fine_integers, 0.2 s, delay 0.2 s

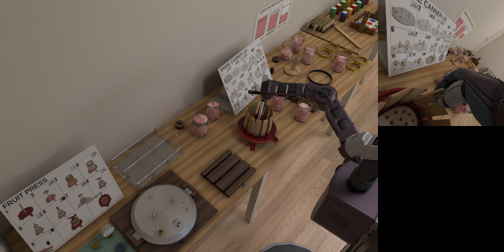R 601 -429 182, -3 -2 -100, 37 -93 1, 4, tips 13 31 105, 20 48 105, 5 48 105, -8 35 52, -18 34 47. Base. Camera 105 755 1331, 44 -51 -74, -76 -65 0
60122,-42854,18211,30686,5923,-561,373,1281,3129,10493,2038,4763,10487,532,4761,10522,-792,3462,5154,-1770,3411,4667,0,0,0

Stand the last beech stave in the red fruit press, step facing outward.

60157,-42791,17443,30679,5939,-561,0,1272,3775,10255,1932,4580,10415,497,4551,10410,-799,3478,5149,-1749,3414,4668,7,-16,0
